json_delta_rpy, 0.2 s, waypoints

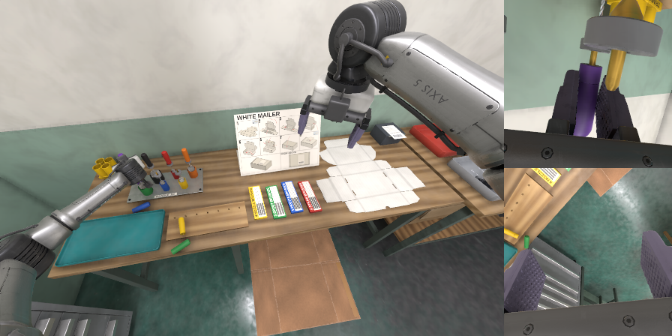R 582 19 491, 0 0 -100, 0 -100 0, 94. L 475 732 160, 32 83 -46, -93 36 -1, 20. Camera 230 33 740, 59 27 -76, 42 -91 0

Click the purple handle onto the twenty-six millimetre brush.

{"right": {"position": {"x": 0.0, "y": 0.1, "z": 0.0}}, "left": {"position": {"x": -0.5, "y": -0.1, "z": -10.1}, "grip": 0.11}}
